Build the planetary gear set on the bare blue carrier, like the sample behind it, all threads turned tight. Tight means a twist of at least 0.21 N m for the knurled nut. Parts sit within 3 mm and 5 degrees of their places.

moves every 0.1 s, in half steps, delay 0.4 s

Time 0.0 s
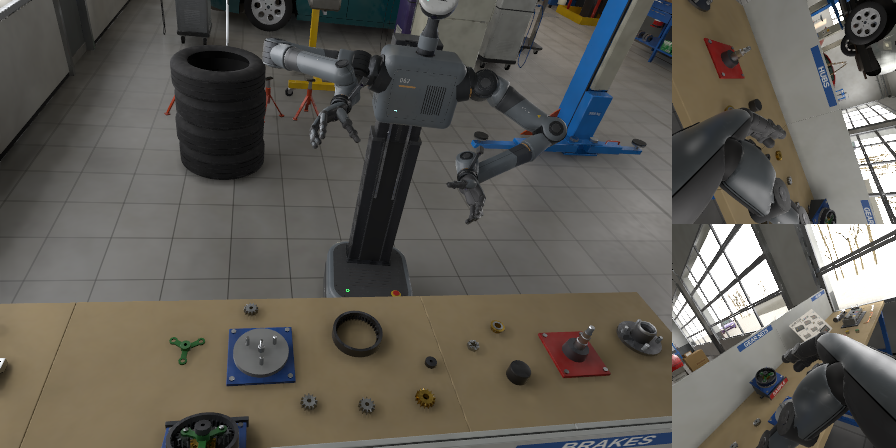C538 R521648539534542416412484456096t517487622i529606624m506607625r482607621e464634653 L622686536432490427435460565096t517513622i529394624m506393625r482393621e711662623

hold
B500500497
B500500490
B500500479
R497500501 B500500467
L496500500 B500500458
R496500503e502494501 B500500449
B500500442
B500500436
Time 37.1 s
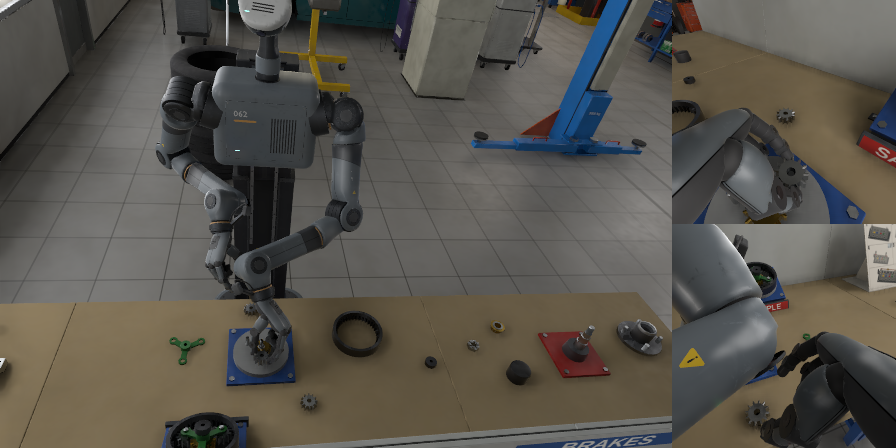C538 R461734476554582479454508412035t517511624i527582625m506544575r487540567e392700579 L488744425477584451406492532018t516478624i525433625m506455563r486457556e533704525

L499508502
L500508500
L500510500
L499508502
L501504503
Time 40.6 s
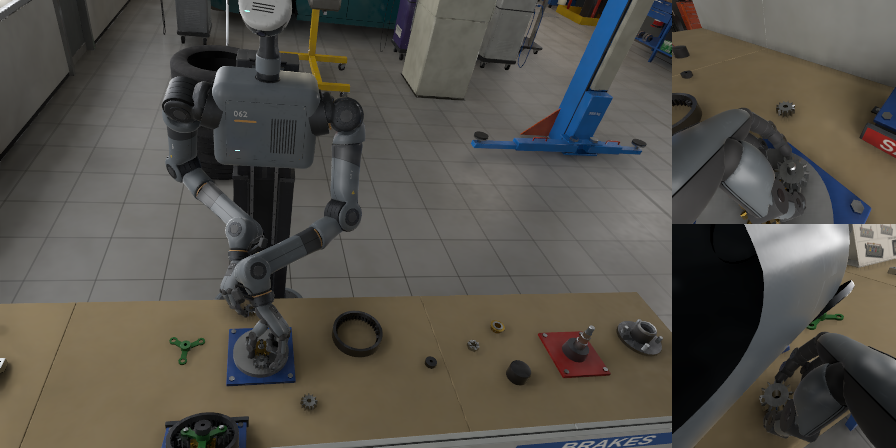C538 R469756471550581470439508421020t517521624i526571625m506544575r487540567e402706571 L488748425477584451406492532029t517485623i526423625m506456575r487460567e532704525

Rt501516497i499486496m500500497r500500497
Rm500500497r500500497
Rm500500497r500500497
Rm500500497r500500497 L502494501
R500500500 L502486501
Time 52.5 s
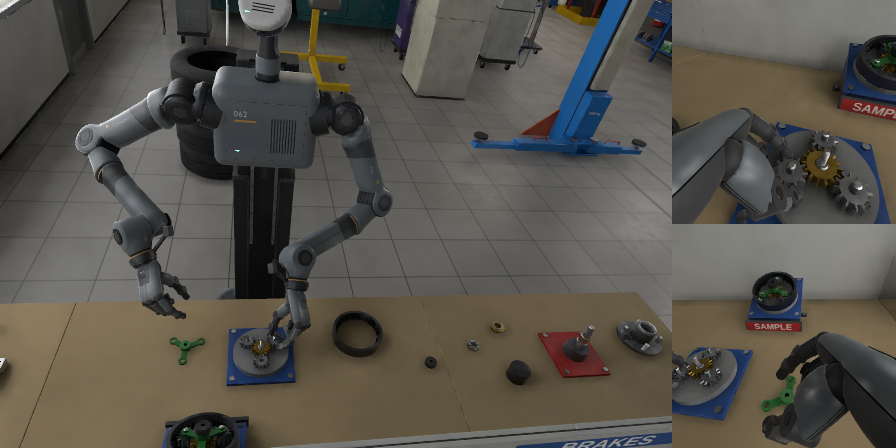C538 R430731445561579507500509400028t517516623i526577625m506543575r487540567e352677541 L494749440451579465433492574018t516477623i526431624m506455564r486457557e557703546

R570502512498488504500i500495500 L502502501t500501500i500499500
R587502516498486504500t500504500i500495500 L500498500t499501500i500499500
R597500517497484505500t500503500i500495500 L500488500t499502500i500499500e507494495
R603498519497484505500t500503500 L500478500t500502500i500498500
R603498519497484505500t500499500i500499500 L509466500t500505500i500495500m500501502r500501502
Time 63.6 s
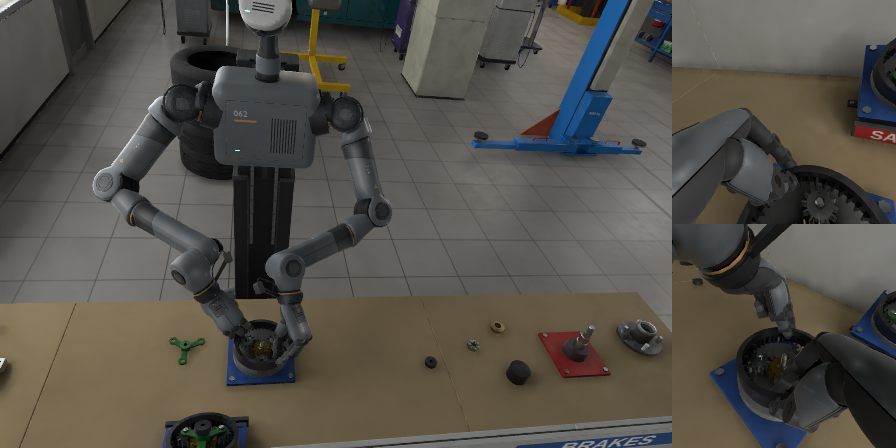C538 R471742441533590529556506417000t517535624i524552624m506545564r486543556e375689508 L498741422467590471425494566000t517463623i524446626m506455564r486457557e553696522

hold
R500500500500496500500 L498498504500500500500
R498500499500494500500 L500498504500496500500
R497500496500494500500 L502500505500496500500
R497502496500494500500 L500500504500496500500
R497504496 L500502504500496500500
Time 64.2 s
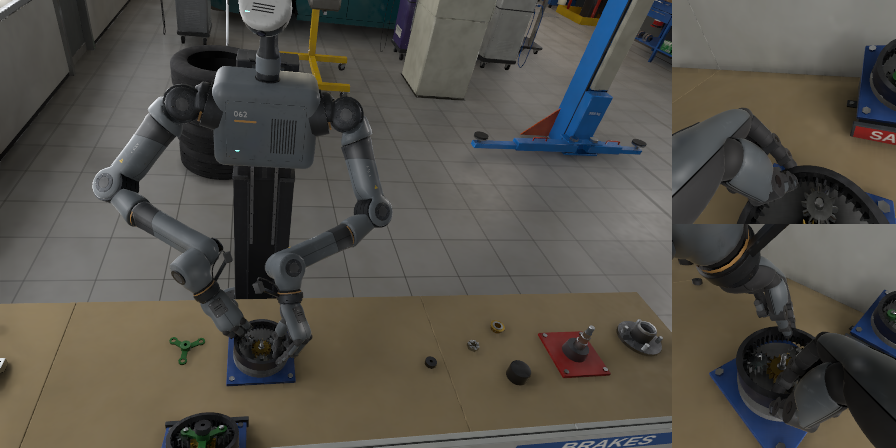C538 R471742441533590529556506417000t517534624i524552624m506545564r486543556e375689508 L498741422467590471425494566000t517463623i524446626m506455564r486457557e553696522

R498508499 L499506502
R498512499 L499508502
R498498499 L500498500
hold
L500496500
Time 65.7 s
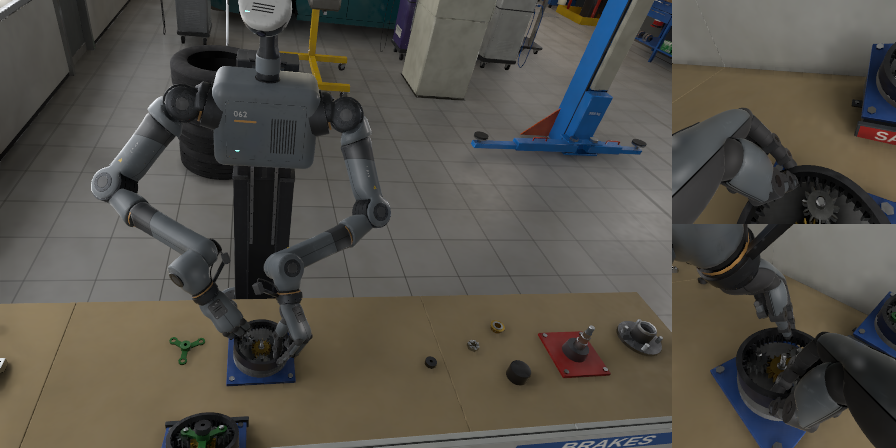C538 R471742441532590530558506419000t517534624i524552624m506545564r486543556e375688506 L498742422468590470423494564000t517463623i524446626m506455564r486457557e552697522

R502500505500506500500 L497498501500508500500
L496500498500506500500
R501502503501502498500 L496502498500504500500
R502502501 L497502501
R502504501 L499504502t506478491i498527487
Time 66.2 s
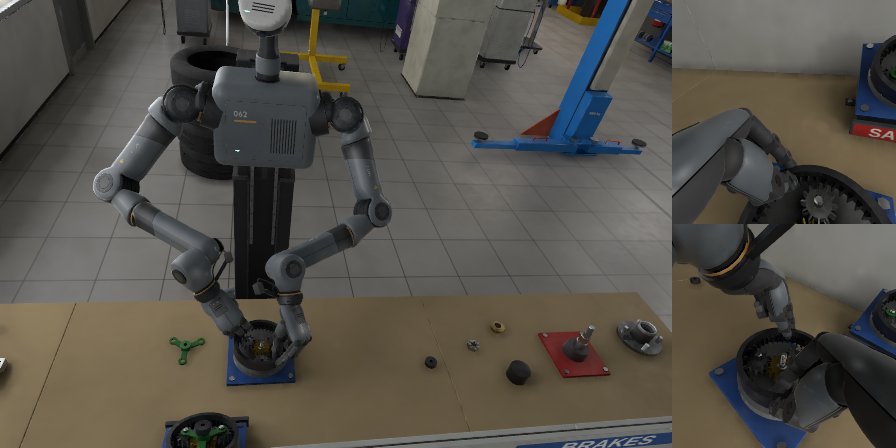C538 R471742442533590528554506416000t517534624i524552624m506545564r486543556e375689508 L498742422467590472427494568000t517463623i524446626m506455564r486457557e553696522

R502504501 L501504503
R500504500 L499504502
R500504500 L499504502
R499504502 L499504502
R501504503 L499504502
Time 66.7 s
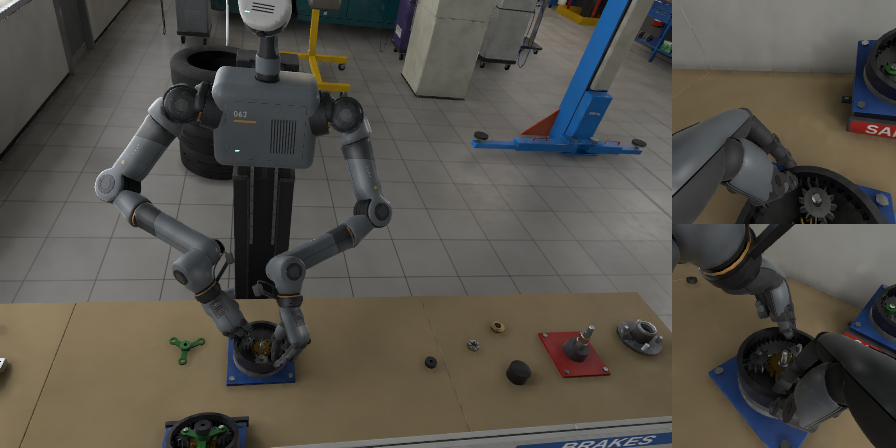C538 R471744442534590528553506415000t517534624i524552624m506545564r486543556e376690510 L497744421466590473428494569000t517463623i524446626m506455564r486457557e553696522

R502504501 L501504503
R500504500 L501508503
R500504500
R500498500 L500498500
hold
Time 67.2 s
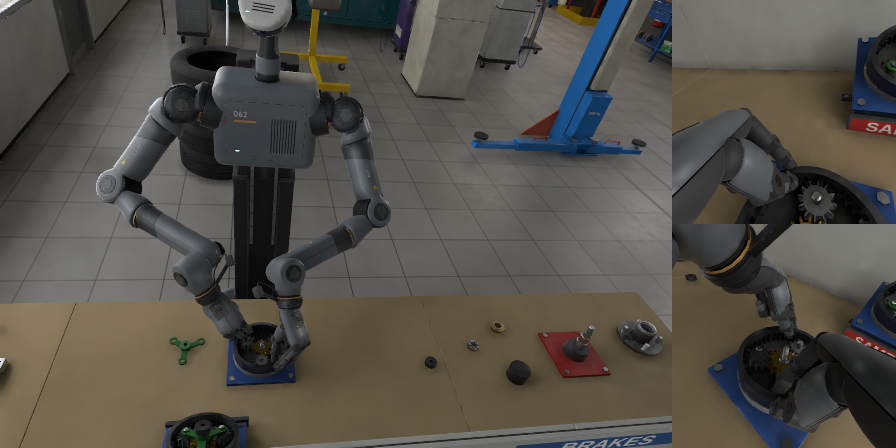C538 R471746442534590528553506415000t517534624i524552624m506545564r486543556e376691510 L497745421466590472428494569000t517463624i524446626m506455564r486457557e553696522

hold
hold
hold
hold
Rt504520493i499481489 L501500503t504481493i498523489
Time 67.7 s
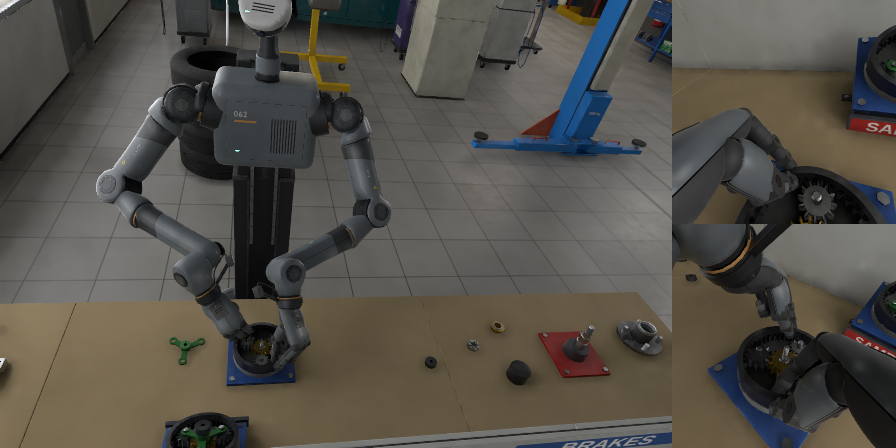C538 R471746442534590528553506415000t517534624i524552624m506545564r486543556e376691510 L497745421466590473428494569000t517463624i524446626m506455564r486457557e553697522

R502502501t501508498i499492497 L501502503t502492497i499510496
R502500501t500499500i500501500 L501500503t500501500i500499500
R500494500 L499496502500500500500t500501500i500499500
R500488500t500499500i500502500 L500488500t500502500i500499500
R500478500t500498500i500502500 L502478501t500502500i500499499
R493466501t501496499i501505500m500500501 L512464504t500504500i500496499m500500501
R484458501500502500500t501494499i501510500m500499505r500499505 L527456505t500509500i501490499m500501505r500501504
R476460499500508500500t500496500i501509501m500500506r500497506 L554456508501500498500t500507500m500502507r500501505
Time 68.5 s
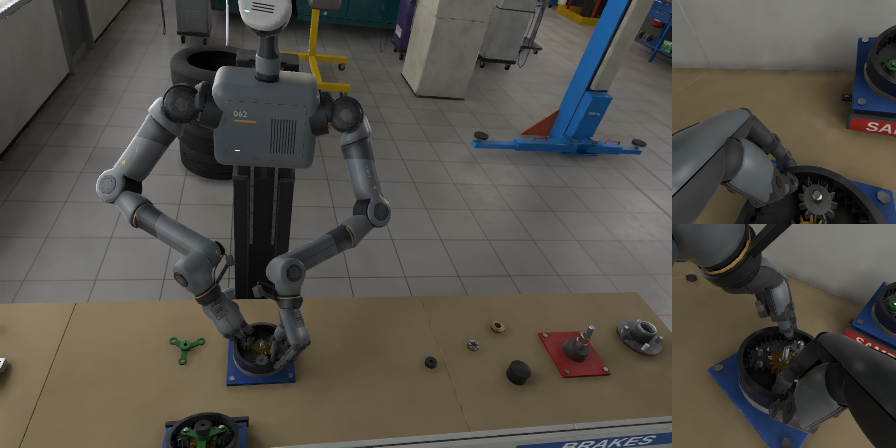C538 R471746442534590528553506415000t516532624i524553624m506545564r486543556e376691510 L497745421466590473428494569000t517464624i524444626m506455564r486457557e553697522

R469468500501516498500t500499500i501507501m500500506r500498507 L579458512502502496500t500504500m500501508r500501505e559476521
R460476499499524497500m500500506r500499505 L595466516506504492500i500499500m500500506r500501505e566468525
R453480500500530496500t500501500m500500505r500500504 L603474518508504488500r500501505e562466528
R446484499501534494500 L606480517508504488500m500500502r500501504e559464529
R445490498503534495500 L604486516508504488500e557462530
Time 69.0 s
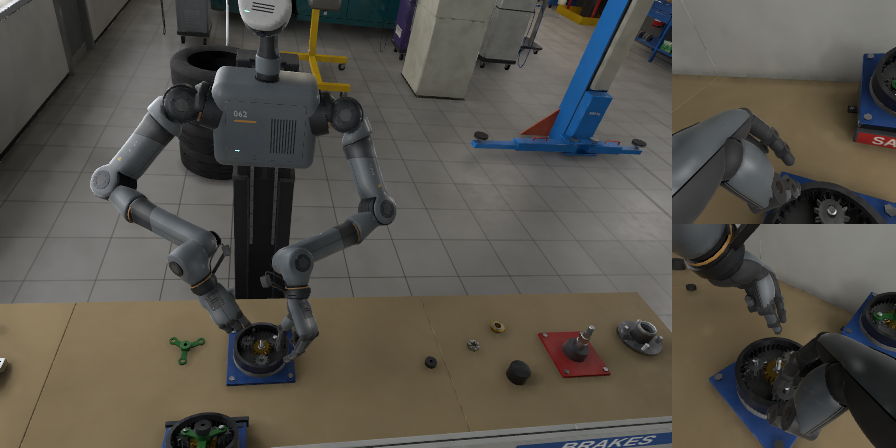C538 R469737442535590527550506414010t517527623i525562624m506544568r487541560e372688510 L503735422466590472428494569010t517472624i525436625m506456568r487458560e558695524

R443494497502536496500m500500501r500500501 L606490517509504487500m500500501e551460531
R444498496500536496500 L606494517509504487500e547458531
R445502496500534496500 L604496516509504487500
R445504498500534496500 L606498517509504487500
R445506498500534496500 L607502515509506487500
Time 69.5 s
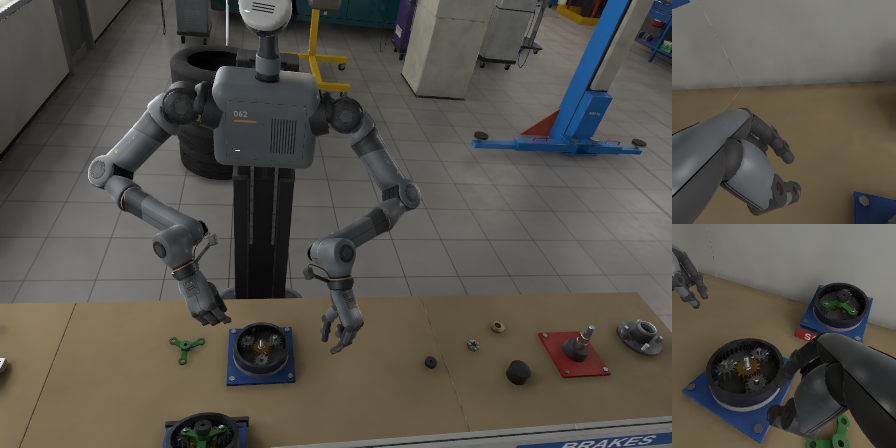C538 R456732441545588516525505403011t517527624i525565625m506544574r487540566e366689523 L531729427474594480430496571011t517473624i525435625m506457574r487460566e575685532

R445510496502534496500 L607504515509506487500e532458526
R445514496502536496500 L607508515508504488500e526460523
R448518496500536496500 L604512516506504488500e521464520
R450522497500536496500 L603518518507504486500e516470517
R453526496500534496500 L598522515509504487500e511478510
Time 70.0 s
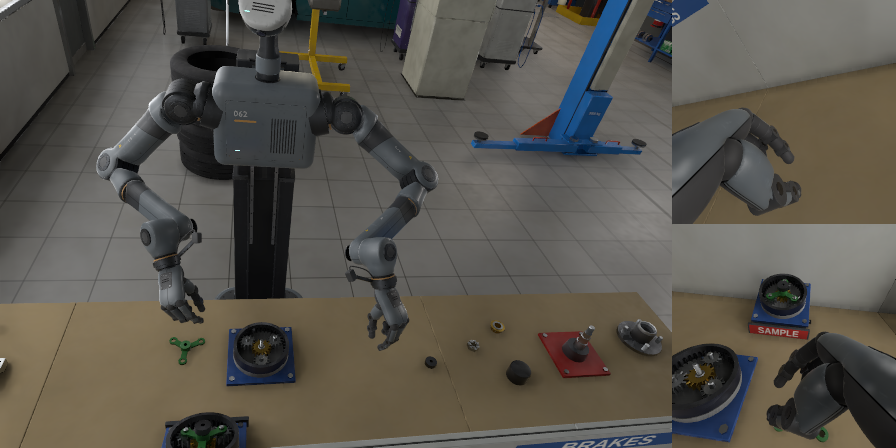C538 R440732440551586500492505400011t517527624i525565625m506544575r487540567e365692538 L561728432485598489433498574011t517473624i525435625m506456575r487460567e586675541

R462532496500532496500 L582528511507502490500e504490505
R471536496502528496500 L563530508505502491500e502498501
R486532497501518498500 L539530507
R496524498500510500500 L521526504
R500514500 L506516501
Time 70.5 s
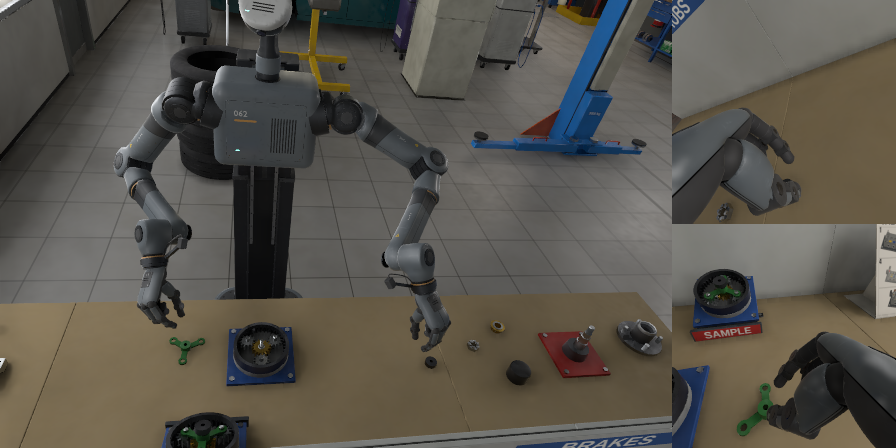C538 R426737439552584483460506408011t517527624i525565625m506544575r487540567e371697551 L590732437496600497436500577011t517473624i525435625m506456575r487460567e591665545

hold
R500500500
hold
hold
Lt500504501i501494501m500500504
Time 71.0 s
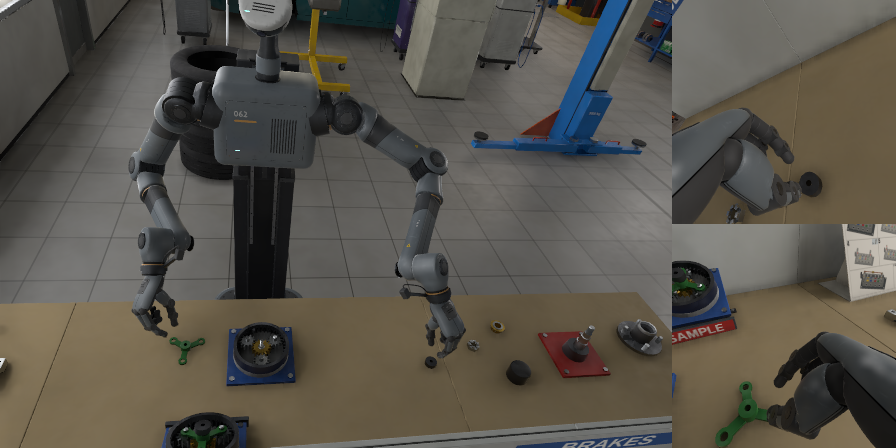C538 R422744438550583476447508416011t517527624i525565625m506544575r487540567e378701555 L600739439500600500437500578011t517473624i525435625m506456575r487460567e591666546

Lt500516502i502480503m500498521
Lt500529501i503471501m500477541
Lt500533498i503467497m500445543
Lt500525496i502477496m500446528
Lm500459509
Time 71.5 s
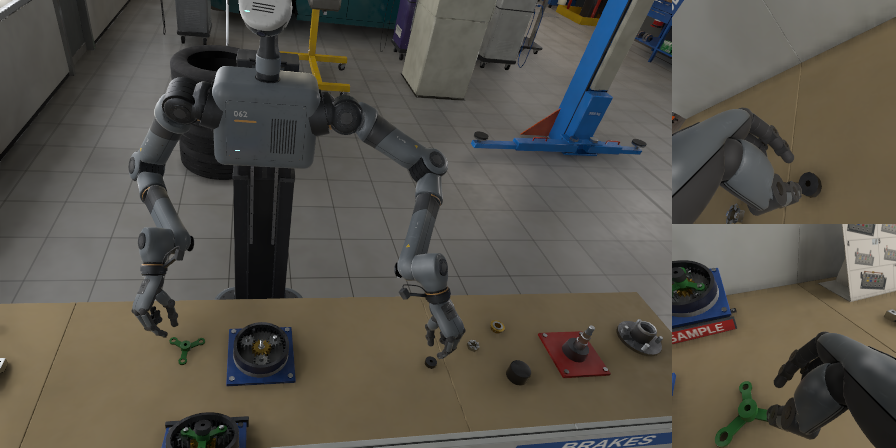C538 R422744438550583476447508416011t517527624i525565625m506544575r487540567e378701555 L600739438500600499437500578014t517475624i525432626m506457577r487460567e591667546

Lm500481500
hold
R503502499t500497500i500503500 Lt500499501i500503501m500501499
R514508494t500492500i501508500 Lt500493502i499508501m500509500
R529516488t500492500i501509500 Lt500488502i499511501m500511500
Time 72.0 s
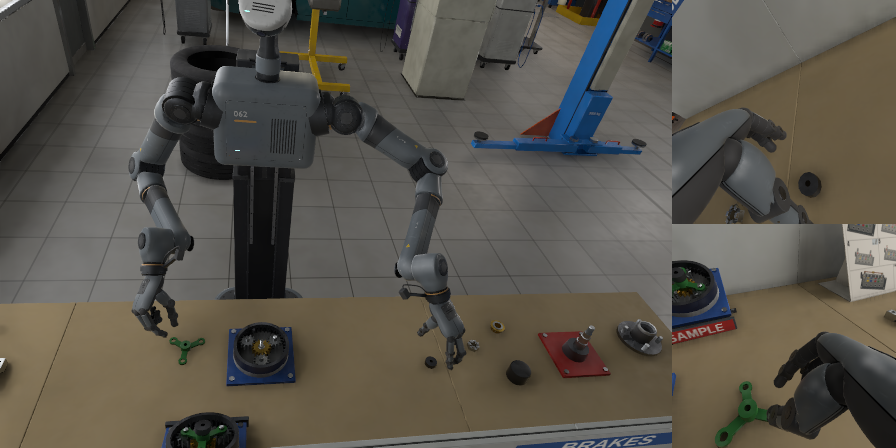C538 R422744438550583476447508416011t517527624i525565625m506544575r487540567e378701555 L600739438500600499437500578096t517511622i529395624m506398626r487460567e591667546

R536524487t500494500e523514482 Lt500487501i499509499m500512500
R535530489 Lm500511500
R527530491 Li500505499m500512500
R517528493 Li499510500m500512500
R509524496498500499500 Lt500498498i499512500m500506500
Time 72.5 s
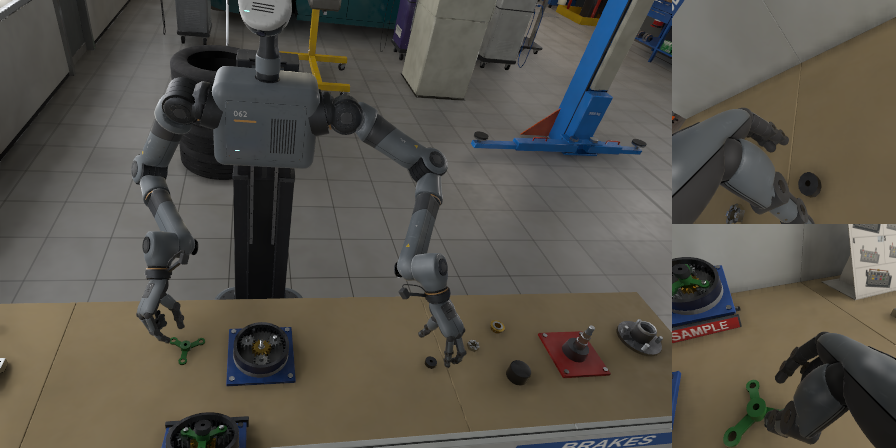C538 R427747436550583476447508415022t517520624i526573625m506544575r487540567e381703553 L600739439500600499437501578084t517505624i528406627m506403625r487460567e591667546

R506516497 Lt500492500i500505500m500505500
R503508499 Lt500489500i500504500m500503500
Lt500498500
Lt500493500i499507500m500506499r500500498
Lt500498500i500501500m500501500r500500501
